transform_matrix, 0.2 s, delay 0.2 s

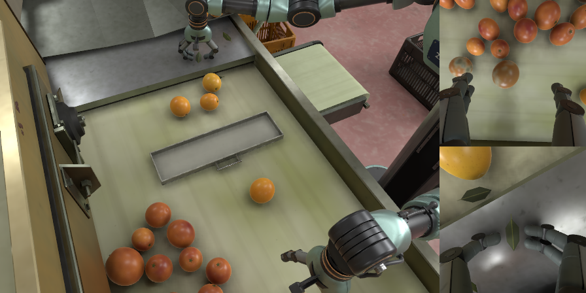R 579 -605 41, 1 -8 -100, 90 -44 4, 34, tips 0 -26 129, 12 25 130, -12 25 130. L 701 237 156, 16 0 -99, 0 -100 0, 126, tips 0 75 145, 12 -74 147, -12 -74 147. Camera 923 312 874, -24 -52 -82, -91 42 0
right matrix: 0.442 0.897 0.006 0.579 0.895 -0.440 -0.078 -0.605 -0.067 0.039 -0.997 0.041; gripper: 0.034; thumb: 0.000 -0.026 0.129; index: 0.012 0.025 0.130; middle: -0.012 0.025 0.130
left matrix: 0.987 0.000 0.159 0.701 0.000 -1.000 0.000 0.237 0.159 0.000 -0.987 0.156; gripper: 0.126; thumb: 0.000 0.075 0.145; index: 0.012 -0.074 0.147; middle: -0.012 -0.074 0.147

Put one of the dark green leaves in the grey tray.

right matrix: 0.442 0.897 0.002 0.579 0.895 -0.440 -0.076 -0.606 -0.068 0.036 -0.997 0.037; gripper: 0.022; thumb: 0.000 -0.020 0.130; index: 0.012 0.017 0.131; middle: -0.012 0.017 0.131
left matrix: 0.987 0.000 0.158 0.702 0.000 -1.000 0.000 0.237 0.158 0.000 -0.987 0.156
